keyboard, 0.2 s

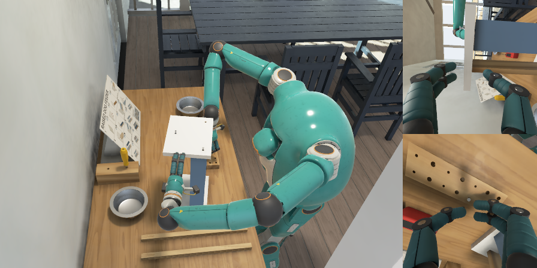R 79 1214 1186, 0 100 1, 59 1 -81, 11, tips 0 -15 129, 12 14 131, -12 14 130. L -44 915 824, 10 0 100, 0 100 0, 49, tips 0 33 145, 12 -33 147, -12 -32 147. Base. Camera 1283, 2 68 73, 100 -4 0

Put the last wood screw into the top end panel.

R> a1 f16 L> x1
